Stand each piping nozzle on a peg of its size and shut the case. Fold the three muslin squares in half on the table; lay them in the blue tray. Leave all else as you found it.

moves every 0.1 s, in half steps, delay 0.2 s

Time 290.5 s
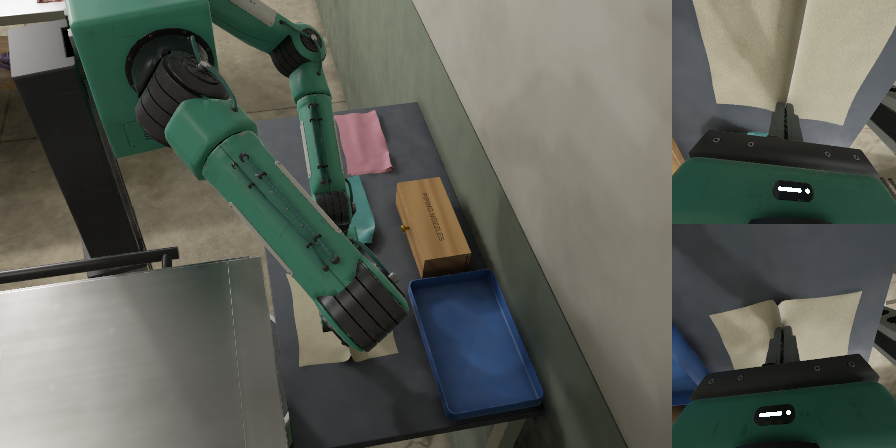C548 R505803443500600500402500483002e505681382 L496803488500600500402500482002e475710572

R492452507 L494454508
R494452506 L492452509
R494452506 L492452509e518474503
R492452507 L492454509
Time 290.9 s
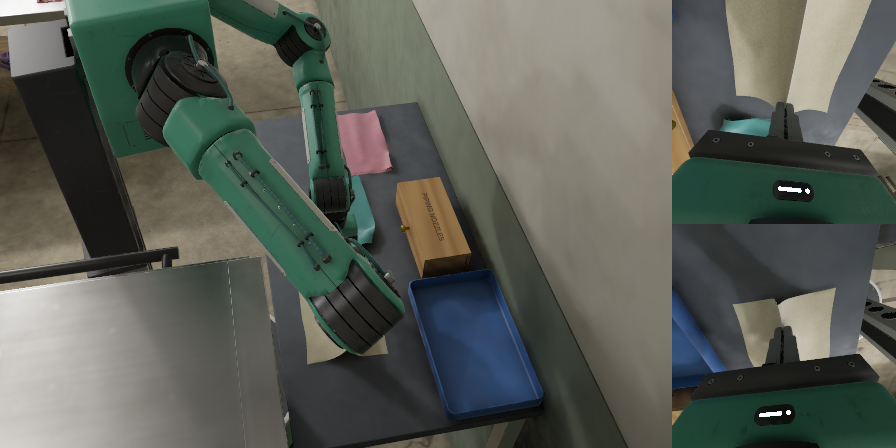C548 R505794444500600500402500483002e502675378 L495794489500600500402500482002e478706576

R492456507 L492456509
R493462504e498478492 L492462509
R496468506 L494468508
R495474504 L496474506
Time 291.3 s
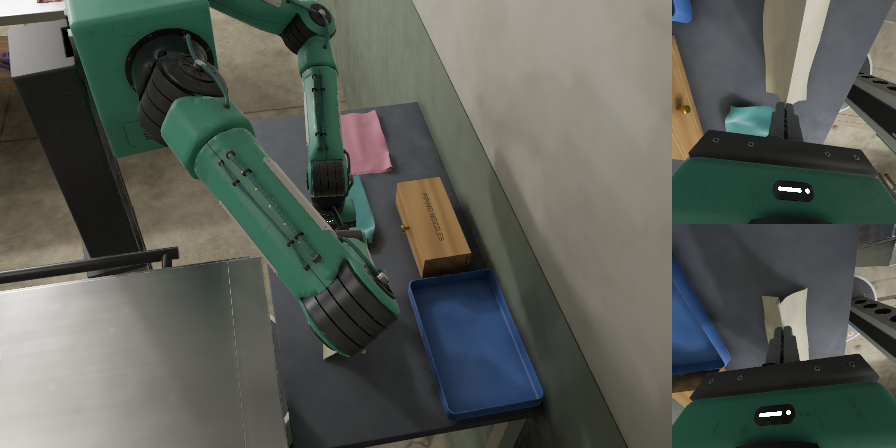C548 R504783446500600500402500482002e500670375 L494783491500600500402500482002e481701580

R494480502 L496480506
R496488501 L495486504
R496492501 L497492503
hold
